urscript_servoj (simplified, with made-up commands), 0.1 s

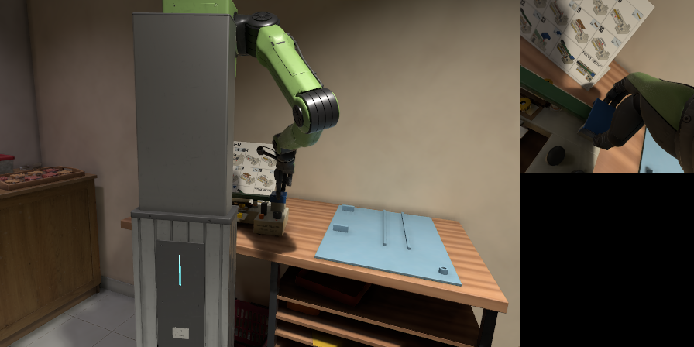R joints -52 27 129 -42 33, 210 -239 938, -1 4 -100, 100 -9 -2, 58, tips 14 7 124, 24 80 126, 7 80 126, -10 42 60. Torso joints 903. Base. Camera -925 -274 1235, 98 9 -20, 10 -99 4
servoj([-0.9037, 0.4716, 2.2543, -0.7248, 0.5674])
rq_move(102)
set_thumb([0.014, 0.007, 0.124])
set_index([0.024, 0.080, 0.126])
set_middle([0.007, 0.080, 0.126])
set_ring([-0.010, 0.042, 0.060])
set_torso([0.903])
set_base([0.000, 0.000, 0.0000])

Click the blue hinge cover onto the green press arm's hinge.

servoj([-0.9055, 0.4743, 2.2593, -0.7290, 0.5699])
set_thumb([0.014, 0.006, 0.124])
set_index([0.024, 0.081, 0.126])
set_middle([0.007, 0.081, 0.126])
